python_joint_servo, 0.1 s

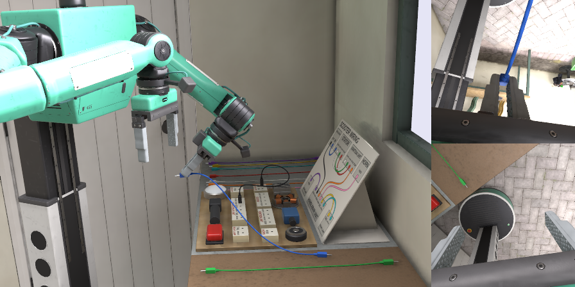R joints 77 57 -73 127 -92 99 -112, 456 -245 375, 0 0 -100, 1 -100 0, 110. L joints 44 23 -62 104 94 -99 100, 376 2 232, -62 -30 -72, 43 -90 1, 11. Torso joints 877. Base. Camera 1026 -1109 671, -43 86 -27, 90 43 -5
right.servo_j([1.342, 0.999, -1.271, 2.210, -1.606, 1.730, -1.960])
right.gripper.move(0.110)
left.servo_j([0.767, 0.403, -1.089, 1.816, 1.645, -1.720, 1.740])
left.gripper.move(0.011)
torso.move(0.877)
base.move(0.000, 0.000, 0.000)

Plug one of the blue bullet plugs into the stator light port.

right.servo_j([1.342, 0.997, -1.271, 2.211, -1.606, 1.731, -1.959])
left.servo_j([0.811, 0.491, -1.089, 1.973, 1.588, -1.740, 1.812])
left.gripper.move(0.000)
